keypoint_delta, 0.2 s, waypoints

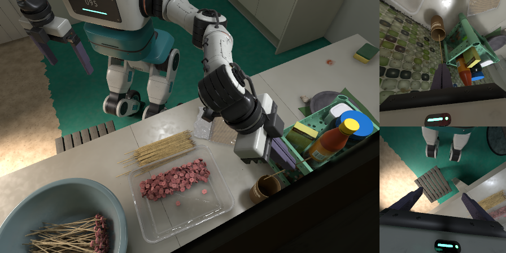R -398 539 559, 0 100 0, 95 0 -32, 128. L 213 481 190, 64 74 -21, 31 -1 95, 1. Camera 757, -1 86 51, 100 1 0

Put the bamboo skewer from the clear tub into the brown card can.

L503506498503496491505496500
